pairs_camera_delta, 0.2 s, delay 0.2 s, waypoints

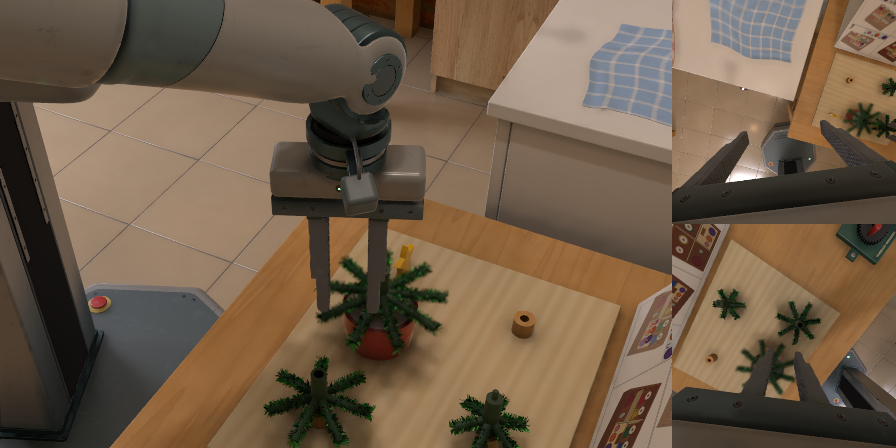R 12 69 824, 1 75 66, -100 -3 5, 36. L 159 -313 965, 0 76 66, -6 65 -75, 128. Base. Camera 726, 0 -76 -65

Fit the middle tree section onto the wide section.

R: position x=-25 y=+45 z=-21 rotation rx=-0.5 ry=+13.9 rz=+12.3 | L: position x=+0 y=+0 z=+0 rotation rx=+0.0 ry=+0.0 rz=-0.1 | base forward=+0 left=-1 turn_left=+0.0
